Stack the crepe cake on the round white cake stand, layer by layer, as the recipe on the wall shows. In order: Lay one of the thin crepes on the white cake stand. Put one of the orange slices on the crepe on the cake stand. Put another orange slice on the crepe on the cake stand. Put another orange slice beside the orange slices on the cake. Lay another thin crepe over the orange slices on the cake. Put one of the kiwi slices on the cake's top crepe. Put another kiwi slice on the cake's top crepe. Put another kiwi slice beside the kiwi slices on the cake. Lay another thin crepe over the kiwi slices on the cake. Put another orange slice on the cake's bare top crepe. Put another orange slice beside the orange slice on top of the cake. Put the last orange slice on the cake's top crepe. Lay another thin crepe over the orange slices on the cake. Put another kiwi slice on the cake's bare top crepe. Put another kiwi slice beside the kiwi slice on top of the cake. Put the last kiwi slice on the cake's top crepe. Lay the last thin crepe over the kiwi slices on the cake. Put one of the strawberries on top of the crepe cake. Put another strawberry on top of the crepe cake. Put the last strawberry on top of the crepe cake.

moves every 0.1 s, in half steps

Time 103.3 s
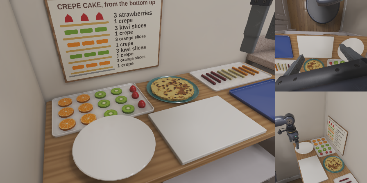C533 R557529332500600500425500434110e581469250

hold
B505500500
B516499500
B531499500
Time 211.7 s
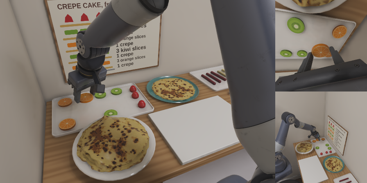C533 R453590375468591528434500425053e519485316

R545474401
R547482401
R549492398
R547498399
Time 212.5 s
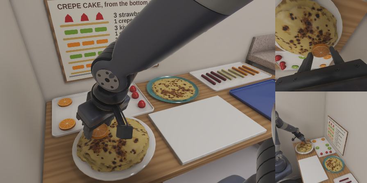C533 R473587332468590529434500425053e541471290

R522530453
R511530476
R505522491498500500515
R502510498
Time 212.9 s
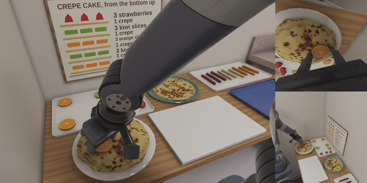C533 R475593328468591528434500425062e539471289

R500502500500500500500
hold
hold
hold
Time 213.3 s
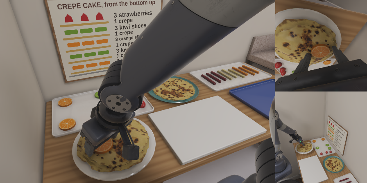C533 R475593328468591528434500425068e539472289

hold
R500500502
hold
R502500502
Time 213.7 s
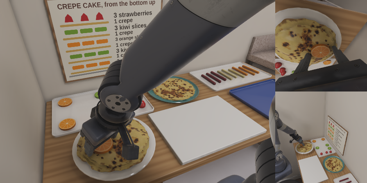C533 R475593328468591528434500425068e539472289

R502500502
hold
hold
R493480507
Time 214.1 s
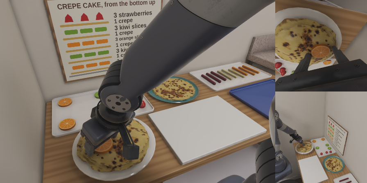C533 R475593328468591528434500425068e539472290

R484462518500500500497
R465468537500496498500
R445482554497492496500
R432494566497492496500
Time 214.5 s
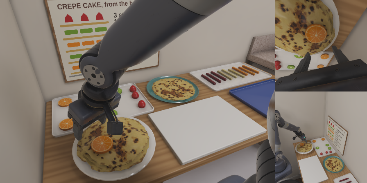C533 R465587337469591526437500423068e537472292

R433498568498492498500
R432500566498490498500
R434502564500490498500
R436514563500492498500
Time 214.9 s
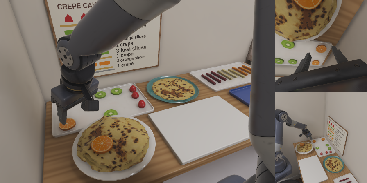C533 R449588351469592522442500418065e524478302

R440528561498492498500
R447542554498492498500
R458550544498490498500
R470544528500490498500
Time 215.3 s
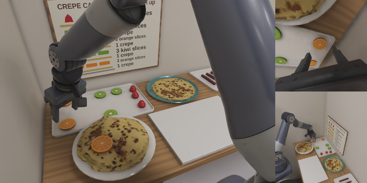C533 R439596361470593519447500415065e512488313

R480536519500492498500
R493518509
R500504502500498500500
hold
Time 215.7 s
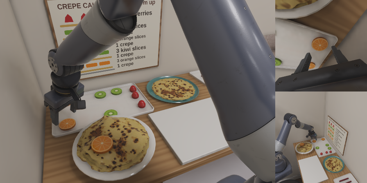C533 R436601364470594517451500413065e508492316

hold
hold
hold
hold
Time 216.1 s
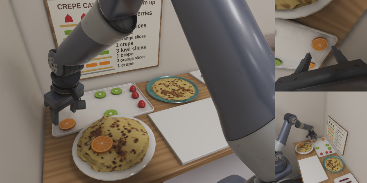C533 R436601364470594517451500413065e508492316

R504498499
hold
hold
hold
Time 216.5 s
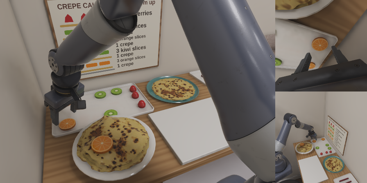C533 R436601364470594517451500413065e508492316

R502508500
R502518500
R502528500
R500530502
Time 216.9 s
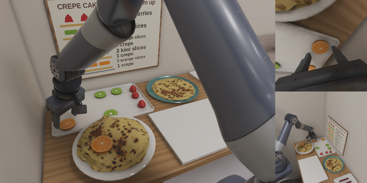C533 R436605364470594517451500413065e506494317

R502524500
R502516500
hold
hold
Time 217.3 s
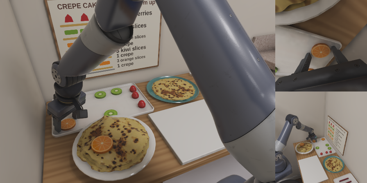C533 R436609364470594517451500413065e505496318

R502498500500500500497
hold
R502500500500500500497
hold
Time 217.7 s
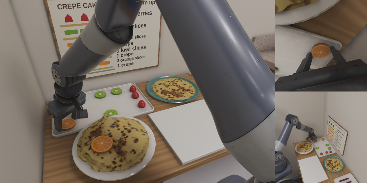C533 R436609364470594517451500413059e504496318

R502498500500500500497
hold
R502498500500500500497
hold
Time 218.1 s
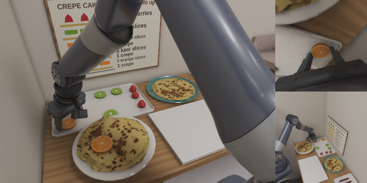C533 R436609364471594517451500413055e504496318

R502496500
R502482500500500500497
R502466500
R502452500
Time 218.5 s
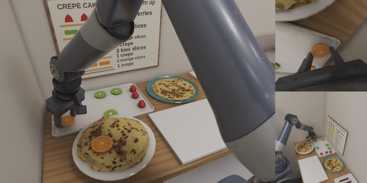C533 R436604364471594517451500413053e506494317

R504448499
R502464500
R502486500
R502498500500500500497
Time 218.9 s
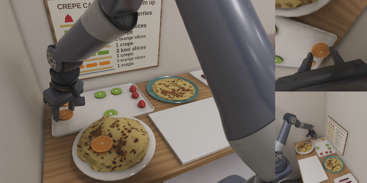C533 R436598364471594517451500413053e509491315

hold
hold
hold
hold
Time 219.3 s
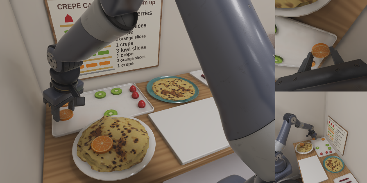C533 R436599364471594517451500413052e509491315

R521484489
R539466478
R558450470
R571448462
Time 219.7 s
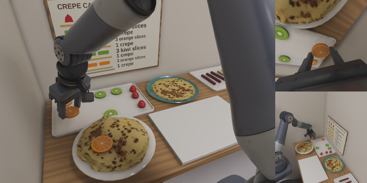C533 R446591359470594517451501413052e516485311

R583462456
R588478453498500500500
R592490451
R594496451
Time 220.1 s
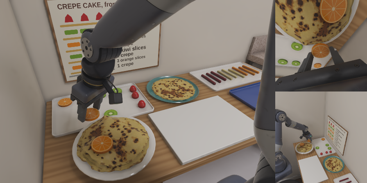C533 R462587351470594517451500413052e530476301

R592500451
R590500451
R592500451
R586504454
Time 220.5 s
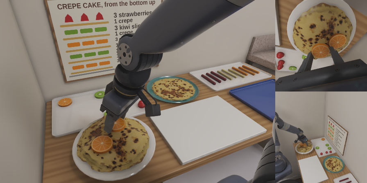C533 R485587339470594517451500413052e545471291

R568518464
R545530478
R521528491
R508520497500500500516
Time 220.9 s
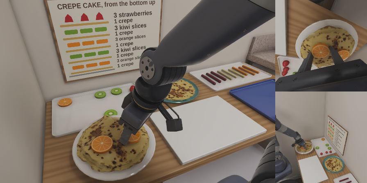C533 R493592335470594517451500413052e549470288

R502510500
hold
R500500500
hold
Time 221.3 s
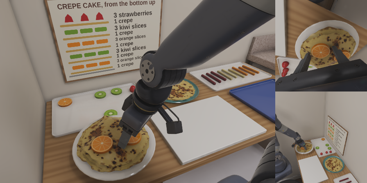C533 R493593335470594517451500413068e548470289

hold
hold
hold
hold
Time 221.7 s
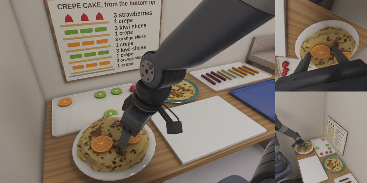C533 R493593335470594517451500413068e548470289

R500500502
hold
hold
R500500500
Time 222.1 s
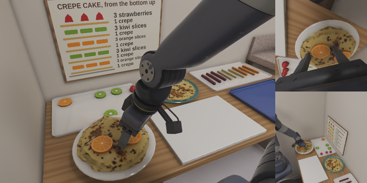C533 R493593335470594517451500413068e547470290

hold
hold
R493478507
R480460519500500500497
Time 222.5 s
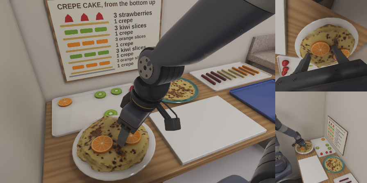C533 R492590336470594517451500413068e548470289

R459466540
R437484557500502502500
R426496567
R425498569502500502500
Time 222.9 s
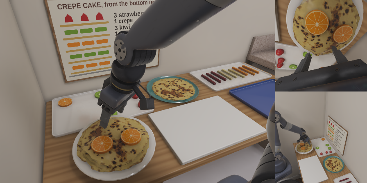C533 R478587348470594517450500413065e541472295

R425500569503500504500
R427500569
R427500569503502504500
R427500569
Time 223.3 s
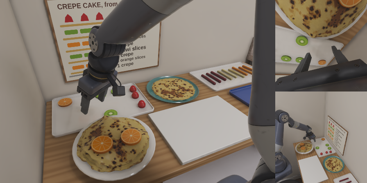C533 R461587363468593519449500414065e529478307

R429508568
R427516569503500504500
R428522566
R428524566503500504500
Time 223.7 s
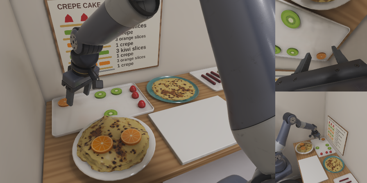C533 R444591378467592519449500414065e517487318

R430526566
R430526564503502504500
R434524560
R441522555503500504500
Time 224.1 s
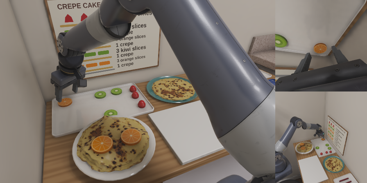C533 R429597391466592520449500414065e506502328

R455520543503500504500
R470518530503502504500
R484510514
R497504505
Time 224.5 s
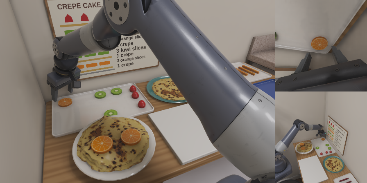C533 R423601397464591521448500415065e500511333

hold
hold
hold
hold
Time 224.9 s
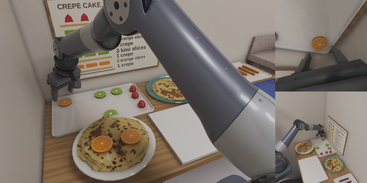C533 R423601397464591522448500415065e501511333

R502496498
hold
hold
R504498499
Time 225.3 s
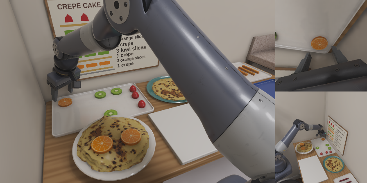C533 R423601397464591522448500415065e501510333

hold
hold
R502508500
R502518500
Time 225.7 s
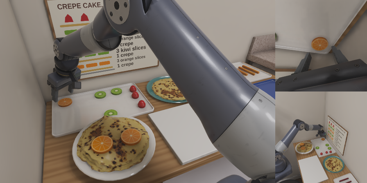C533 R423601397464591522448500415065e501511333

R504528499
R504532499
R502526500
R502514498500498502500
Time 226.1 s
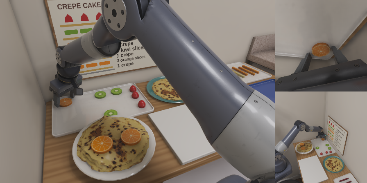C533 R423608397464591522448500414065e499513334

R502504498
R504500499500500500500
hold
R502500500500500500497
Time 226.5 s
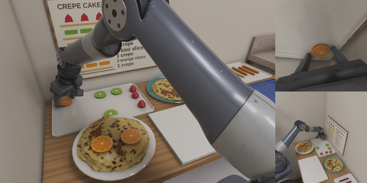C533 R423609397464591522449500414065e499514334

hold
R502498500500500500497
hold
R502498500500500500497
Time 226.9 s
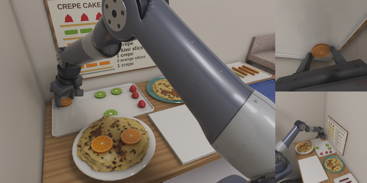C533 R423609397464591522449500414059e499514334

hold
R502498498500500500497
hold
hold
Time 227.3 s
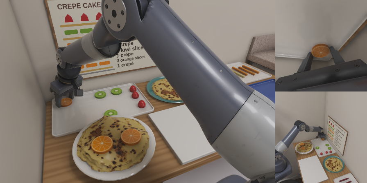C533 R423609397464591521449500414054e499514334

R502498500500500500497
hold
hold
R502490500
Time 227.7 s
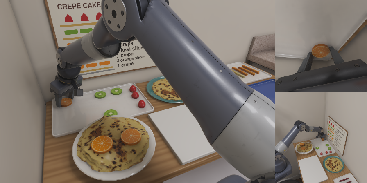C533 R423609397464591521449500414053e499514334

R502474500500500502497
R502458500
R502446500
R502454500
